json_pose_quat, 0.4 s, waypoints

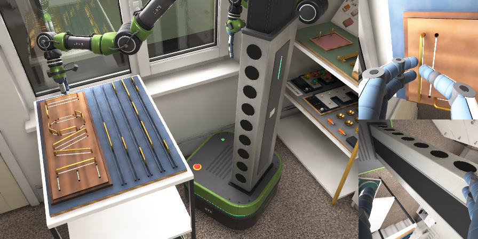R 67 -144 911, -65 27 -71, -76 -20 62, 126, tips 0 -75 146, 12 74 147, -12 74 147. L 580 530 864, 18 -12 -98, -81 54 -21, 1, tips 0 10 144, 12 -9 146, -12 -9 147. Base. Camera -614 1145 1754, 49 -56 -67, -78 -62 -5
{"right": {"position": [0.067, -0.144, 0.911], "rotation": [0.126, 0.686, -0.621, -0.358], "gripper": 0.126, "thumb": [0.000, -0.075, 0.146], "index": [0.012, 0.074, 0.147], "middle": [-0.012, 0.074, 0.147]}, "left": {"position": [0.580, 0.530, 0.864], "rotation": [0.051, -0.468, 0.877, -0.094], "gripper": 0.001, "thumb": [0.000, 0.010, 0.144], "index": [0.012, -0.009, 0.146], "middle": [-0.012, -0.009, 0.147]}, "base": [0.000, 0.000, 0.000]}

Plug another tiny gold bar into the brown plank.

{"right": {"position": [0.067, -0.144, 0.910], "rotation": [0.124, 0.688, -0.619, -0.358]}, "left": {"position": [0.518, 0.415, 0.872], "rotation": [0.020, -0.169, 0.978, -0.124], "gripper": 0.021, "thumb": [0.000, 0.020, 0.145], "index": [0.012, -0.018, 0.147], "middle": [-0.012, -0.019, 0.146]}}
